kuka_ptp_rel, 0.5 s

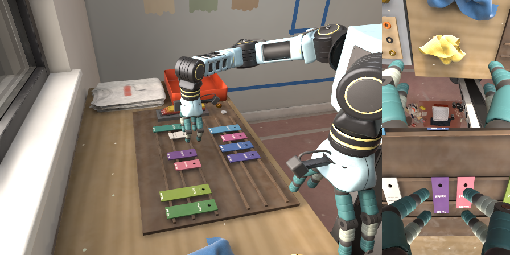R joints 66 46 -64 90 74 -98 -49, 518 -246 918, -1 -1 -100, 4 100 -1, 45, tips 19 -31 131, 19 31 131, -19 31 131, -19 -31 131. L joints 98 64 -78 114 -79 106 -38, 418 259 1072, 0 0 -100, 0 -100 0, 112, tips 19 66 131, 19 -66 131, -19 -66 131, -19 66 131. Torso joints 690. Base. Camera 704 509 1434, -20 -82 -54, -97 25 -1

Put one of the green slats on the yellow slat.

R: PTP_REL {A1 2.87, A2 -21.28, A3 -3.76, A4 -18.14, A5 -5.10, A6 2.26, A7 3.42}
R: GRIP(45.6)
L: PTP_REL {A1 0.02, A2 0.03, A3 0.02, A4 0.07, A5 0.03, A6 0.01, A7 0.04}
